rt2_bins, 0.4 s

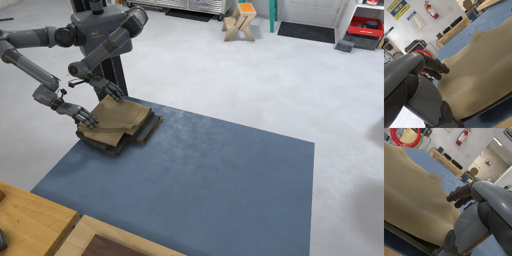R 549 -310 871, 34 24 -91, 75 51 42, 96, tips 17 -14 121, 29 106 123, 6 107 125, -18 107 121. L 436 -149 872, 35 24 -91, -75 -50 -42, 96, tips 17 13 122, 29 -106 123, 6 -107 125, -18 -107 121. Base. Camera 1557 -397 1701, -59 40 -70, 56 83 0

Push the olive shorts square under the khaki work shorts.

0 134 132 128 128 128 128 0 128 128 128 128 128 128 128 128 128 128 128 128 134 132 128 128 128 128 0 128 128 128 128 128 128 128 128 128 128 128 128 128 128 128
